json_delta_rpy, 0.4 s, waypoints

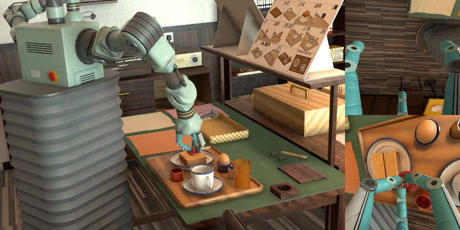R 151 -491 105, 37 13 -92, -86 -33 -39, 10, tips 0 -11 144, 13 5 145, -13 5 145. L 392 343 389, 0 0 -100, 0 -100 0, 142, tips 0 82 147, 71 -41 147, -71 -41 147. Base. Camera -1070 -1406 702, 74 60 -30, 62 -78 -6

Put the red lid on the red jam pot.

{"right": {"position": {"x": -51.0, "y": 13.2, "z": -4.1}, "rotation": {"roll": 0.0, "pitch": 0.0, "yaw": 6.6}, "grip": 0.00, "thumb": {"thumb_x": 0.0, "thumb_y": 0.1, "thumb_z": 0.0}, "index": {"index_x": -5.5, "index_y": -1.1, "index_z": -2.1}, "middle": {"middle_x": 5.5, "middle_y": -1.0, "middle_z": -2.1}}, "left": {"position": {"x": 0.3, "y": -0.1, "z": 0.2}}, "base": {"forward": 0.2, "left": 0.2, "turn_left": 0.0}}
